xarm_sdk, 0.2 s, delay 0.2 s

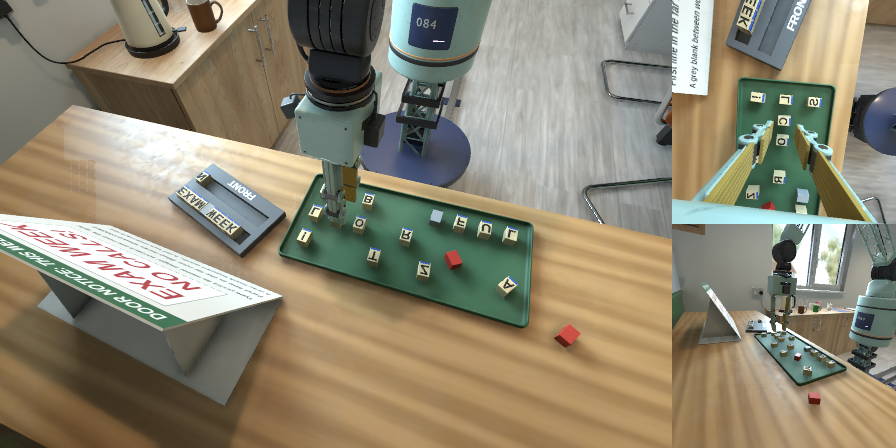R 810 -37 79, 0 -2 -100, -100 5 0, 44. Camera 1179 107 592, -51 -23 -83, -33 94 -5
arm.set_servo_cartesian([809.9, -37.3, 78.6, -179.7, -1.0, -93.0])
arm.set_gripper_position(213)

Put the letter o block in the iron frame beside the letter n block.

arm.set_servo_cartesian([811.3, 3.5, 68.7, -180.3, -0.1, -91.0])
